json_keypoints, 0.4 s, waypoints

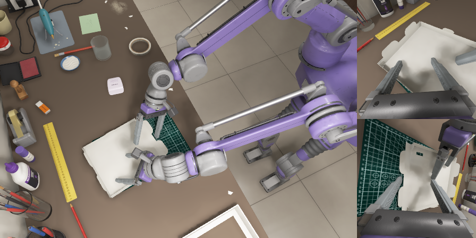R 690 -144 40, 40 35 -85, 87 15 47, 80. L 799 -81 18, 56 -49 -67, -66 -75 0, 80. Camera 776 254 912, -22 -42 -88, -91 42 2
{"right": {"points": [641.6, -185.7, 141.2, 646.1, -151.1, 16.0, 733.1, -136.3, 63.1]}, "left": {"points": [731.8, -21.9, 97.9, 765.7, -118.5, 17.8, 831.9, -43.4, 17.8]}}

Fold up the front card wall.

{"right": {"points": [653.3, -184.5, 145.2, 657.7, -149.9, 20.0, 744.7, -135.1, 67.1]}, "left": {"points": [733.2, -22.3, 94.1, 766.4, -118.3, 13.1, 832.7, -43.4, 13.2]}}
